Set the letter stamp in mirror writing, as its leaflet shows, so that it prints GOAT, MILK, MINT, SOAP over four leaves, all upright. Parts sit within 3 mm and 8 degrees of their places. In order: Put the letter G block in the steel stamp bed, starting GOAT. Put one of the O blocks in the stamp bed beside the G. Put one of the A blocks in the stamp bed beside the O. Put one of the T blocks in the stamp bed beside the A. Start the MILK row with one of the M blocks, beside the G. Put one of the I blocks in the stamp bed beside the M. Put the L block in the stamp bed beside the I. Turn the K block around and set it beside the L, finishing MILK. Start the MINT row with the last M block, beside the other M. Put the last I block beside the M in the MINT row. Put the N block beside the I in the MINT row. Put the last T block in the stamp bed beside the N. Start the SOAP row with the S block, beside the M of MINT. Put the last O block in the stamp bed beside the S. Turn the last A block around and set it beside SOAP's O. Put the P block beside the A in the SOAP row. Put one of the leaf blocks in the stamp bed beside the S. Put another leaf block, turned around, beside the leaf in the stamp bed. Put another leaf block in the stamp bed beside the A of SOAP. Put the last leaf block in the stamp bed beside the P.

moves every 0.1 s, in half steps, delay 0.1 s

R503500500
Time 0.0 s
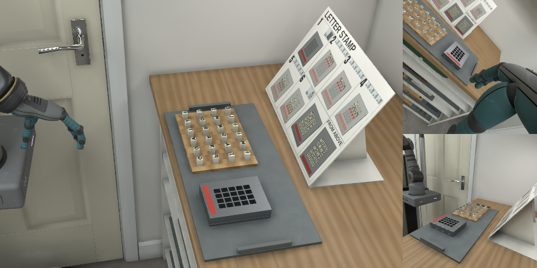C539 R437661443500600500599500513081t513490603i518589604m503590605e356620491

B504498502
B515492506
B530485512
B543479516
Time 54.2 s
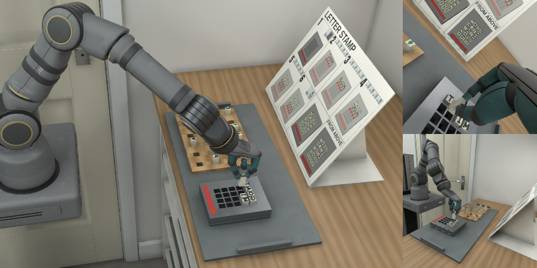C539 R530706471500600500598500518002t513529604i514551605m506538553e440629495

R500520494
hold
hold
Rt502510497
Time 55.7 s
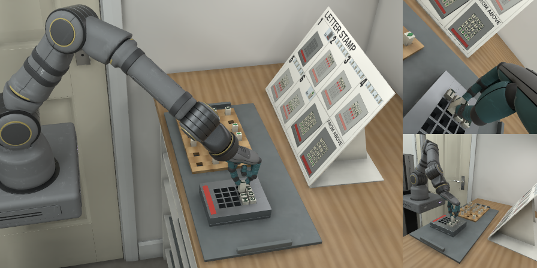C539 R531709470500600500598500518002t513529604i514550605m506538553e442630494

R501514499
R500514500
R500510500
hold
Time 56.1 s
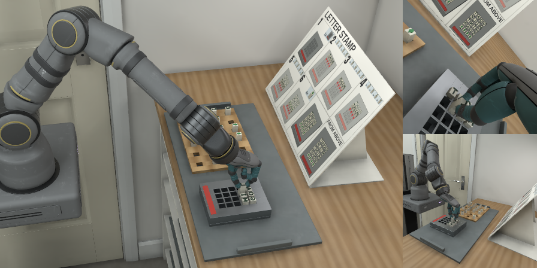C539 R531711470500600500598500518002t513529604i514550605m506538553e443631494

hold
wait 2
R501502499t501505499i500495499
R501504499t500499500i500499500
Ri500501500
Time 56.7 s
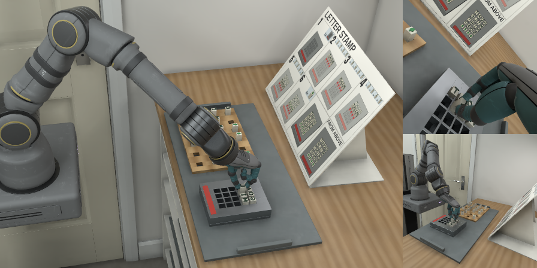C539 R531712470500600500598500518003t513529604i513551606m506538553e443631494

Rt500498500i500502500
Rt500498500i500502500
R500498500t500498500i500503500
R500490500t500492500i500507500m500499504
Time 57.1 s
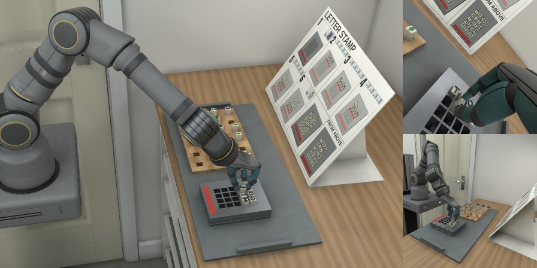C539 R531712470500600500598500518006t513526605i513553606m506538553e443631494

R499484501500498500500m500499506
R495482513500486500500i499505500m500498506
R491484525500470500500m499500505
R483488543500450500500m499500504
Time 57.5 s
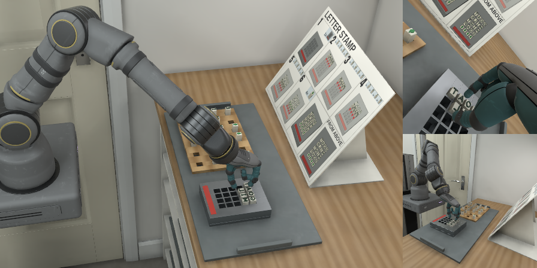C539 R530710471500600500598500521016t513519605i513559606m506536559e442630494

R478490559500434500500e497498494
R473492571500420500500
R470494577500412500500
R469498581501408501500
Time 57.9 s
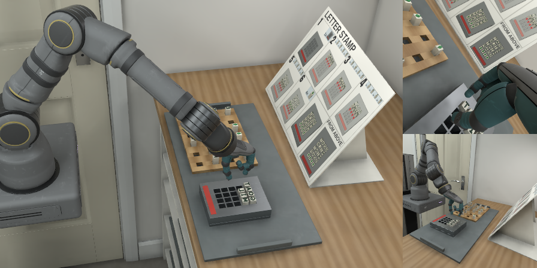C539 R527709480500600499584500554017t513519605i513560606m505536562e441630493

R469502581501406501500
R469506581501406501500
R469508581501406501500
R469514581501406501500
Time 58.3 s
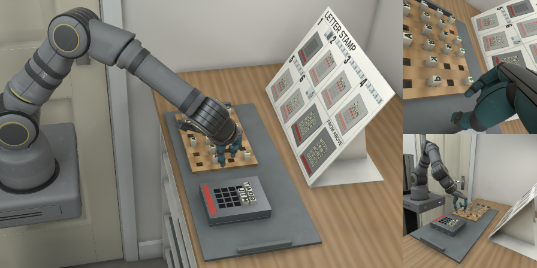C539 R522709493500600499548501588017t513519605i513560606m505536562e445632492

R469516578501408501500
R470518574501416501500
R475518564501426501500
R480516549501444501500e523522519
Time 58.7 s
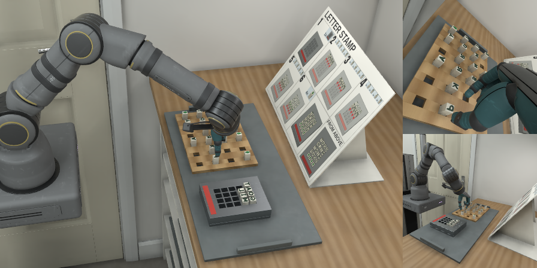C539 R517712505500600499502501600017t513519605i513560606m505536562e449636494

R486512535501460501500e516518518
hold
R495502510500488500500
hold
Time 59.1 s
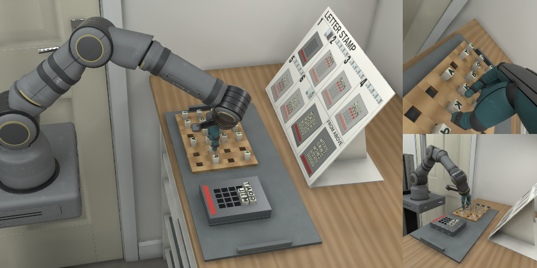C539 R515714510500600500480500598017t513519605i513560606m505536562e451638496

hold
hold
R501510499t500503500i500496500
R501518499t500505500i500494500
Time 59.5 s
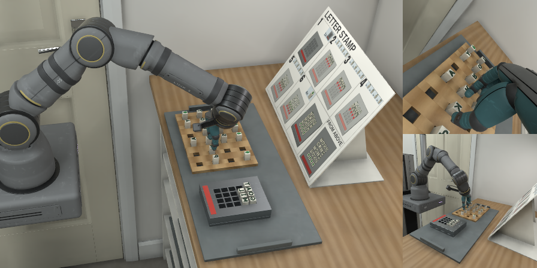C539 R514714511500600499479501598016t513519605i513560606m505536562e451638496

R501522499t500505500i500494500
R500518500t499505500i500493500
R500512500t500504500i501493500
Rt500504500i501493500
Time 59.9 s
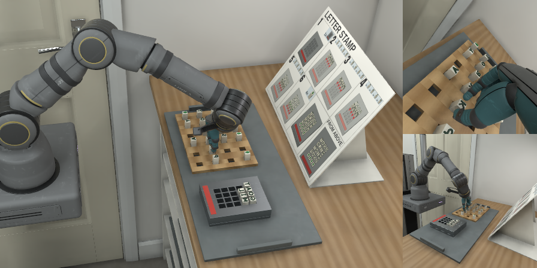C539 R515716511500600499479500598008t513524605i513553606m505536562e452639496

Rt500505500i501493500
Rt500505500i501493500
Rt500503499i500495498
R501498499t501506498i501491496m500500499
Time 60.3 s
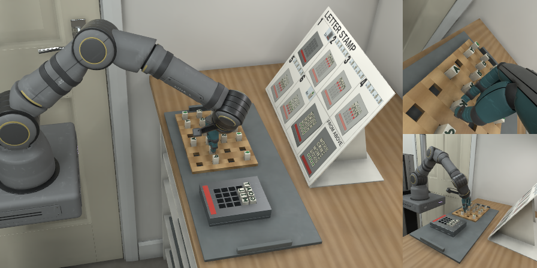C539 R515717511500600499479500598003t513527605i514548607m505536562e452639496

R501488499t501511496i502489495m501500497
R500474497t501513496
R503454492t501514496i502488496m500500497
R505442485500502500500m500500497
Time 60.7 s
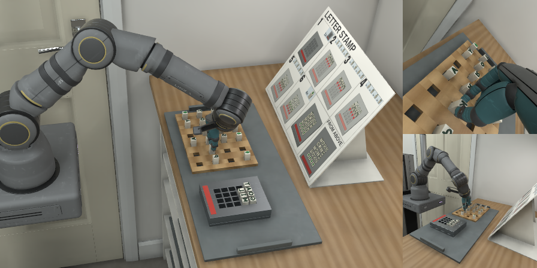C539 R515715511500600499479500598002t513527604i514547606m506536559e452639496

R508450479500516500500
R508466476500536500500i502486495m500500497
R511480474500558500500
R512486469500576500500
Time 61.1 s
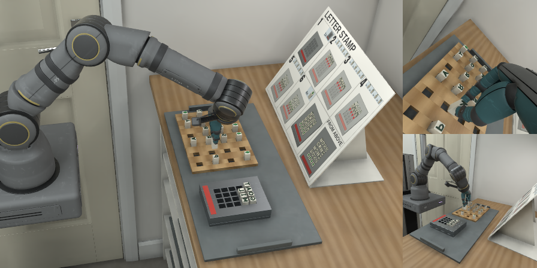C539 R516708507500600499493501600001t512528605i514547606m505536556e448635495

R513488467501586499500m500500498
R513490464501592499500
R513490464500594500500
R513492464500594500500
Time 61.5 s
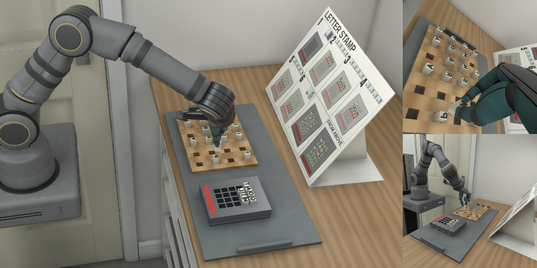C539 R518706502500600500539500592001t512528605i514547606m505536554e441629494

R516492464500594500500m500501499
R514492462500594500500e451474512
R514492462499594499500
R513494464499592499500
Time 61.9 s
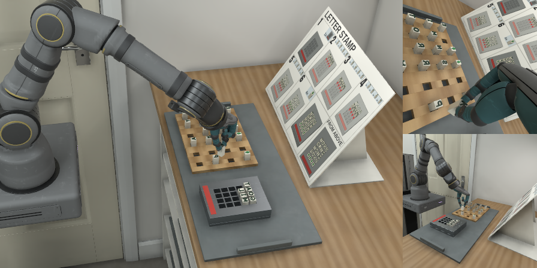C539 R520705496499600500579501561002t512528605i514547606m505537553e433625495

R514494465499592499500
R514496465500592500500
R516496464500594500500
R516498464499594499500
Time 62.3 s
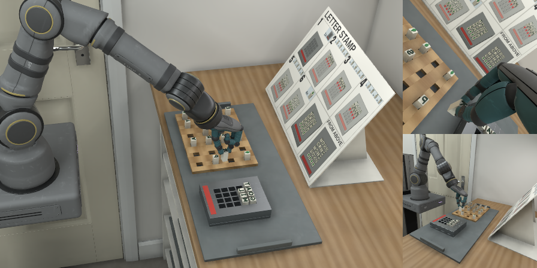C539 R522704491499600500599501516002t512528605i514547606m505537553e428623498

R516498464499594499500e505524591
R517498465499594499500t503512497
R517496465499594499500
R517496465496594498500
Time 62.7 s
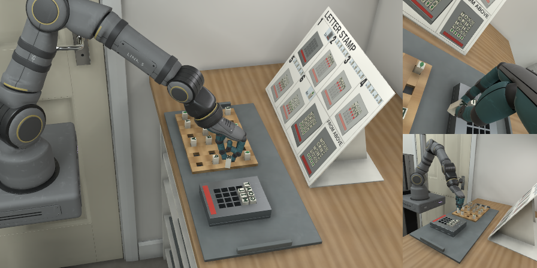C539 R524705485499600501594501466002t513528605i514547606m505537553e430628513

R517496465496594498500
R517500465496594498500
R515502467499594499500
R514504465499592499500
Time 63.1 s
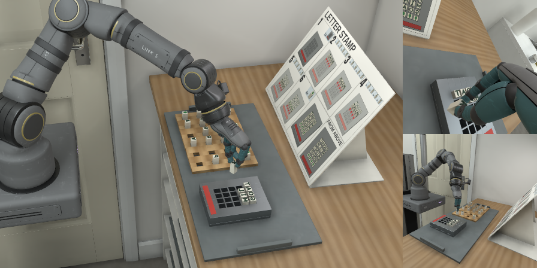C539 R527704480500600500566500425002t513528605i514547606m505537553e437642528

R513506467500586500500
R510506469499576501500
R508506476499558501500
R505506482499542501500
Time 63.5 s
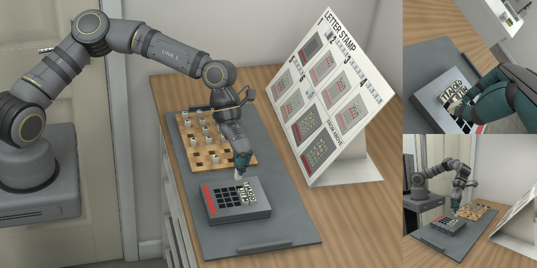C539 R529705475500600500529500404002t513528605i514547606m505537553e446654530

R503512489
R502520493500512500500
R501518499
R500512500
